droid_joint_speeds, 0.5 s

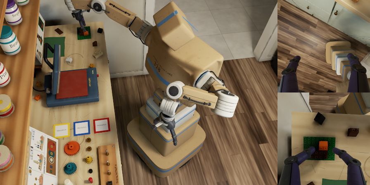R joints -40 128 -31 46 -57 75 7, 210 -720 70, -18 11 -98, 49 87 0, 48, tips 0 -32 146, 0 32 146. L joints 146 36 -115 111 -84 40 -112, 351 279 157, 0 0 -100, 0 -100 0, 126, tips 0 75 146, 0 -74 147. Torso joints 364. Base. Camera 869 706 1356, -38 -46 -80, -79 62 1

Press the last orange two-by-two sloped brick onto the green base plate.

[0.04, 0.00, -0.02, 0.06, 0.07, -0.04, 0.07, 0.62, 0.000, 0.000, 0.000, 0.000, 0.000, 0.000, -0.02, 0.00, 0.00, 0.00, 0.01, -0.01, 0.00, 0.00, 0.000, 0.000, 0.000, 0.000, 0.000, 0.000, 0.021, 0.000, 0.000, 0.000]
